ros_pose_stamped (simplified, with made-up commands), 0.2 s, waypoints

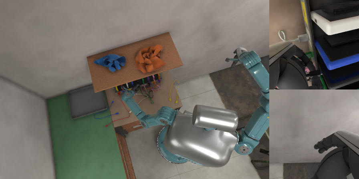R 473 -23 654, 0 0 -100, 100 0 0, 96, tips 15 -12 123, 21 106 124, 4 106 125. L 307 564 94, 95 -29 -6, 7 1 100, 4, tips 17 -33 106, 18 -61 108, 6 -45 63. Base. Camera -202 248 1653, 27 21 -94, 39 -92 -9
right_pose: {position: {x: 0.4727, y: -0.0228, z: 0.6537}, orientation: {x: -0.707, y: -0.708, z: 0.002, w: 0.001}}
right_gripper: {position: 0.0960}
right_thumb: {thumb_x: 0.0150, thumb_y: -0.0120, thumb_z: 0.1231}
right_index: {index_x: 0.0212, index_y: 0.1056, index_z: 0.1243}
right_middle: {middle_x: 0.0040, middle_y: 0.1063, middle_z: 0.1253}
left_pose: {position: {x: 0.3065, y: 0.5636, z: 0.0939}, orientation: {x: 0.578, y: 0.443, z: 0.398, w: 0.557}}
left_gripper: {position: 0.0043}
left_thumb: {thumb_x: 0.0168, thumb_y: -0.0333, thumb_z: 0.1060}
left_index: {index_x: 0.0181, index_y: -0.0607, index_z: 0.1079}
left_middle: {middle_x: 0.0063, middle_y: -0.0447, middle_z: 0.0626}
base: {forward: 0.0000, left: 0.0000, turn_left: 0.000}

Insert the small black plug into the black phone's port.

right_pose: {position: {x: 0.4724, y: -0.0228, z: 0.6539}, orientation: {x: -0.707, y: -0.707, z: 0.002, w: 0.000}}
left_pose: {position: {x: 0.2973, y: 0.5538, z: 0.0933}, orientation: {x: 0.593, y: 0.409, z: 0.382, w: 0.579}}
left_gripper: {position: 0.0051}
left_thumb: {thumb_x: 0.0168, thumb_y: -0.0343, thumb_z: 0.1050}
left_index: {index_x: 0.0181, index_y: -0.0617, index_z: 0.1079}
left_middle: {middle_x: 0.0063, middle_y: -0.0447, middle_z: 0.0625}
base: {forward: -0.0001, left: -0.0001, turn_left: 0.000}
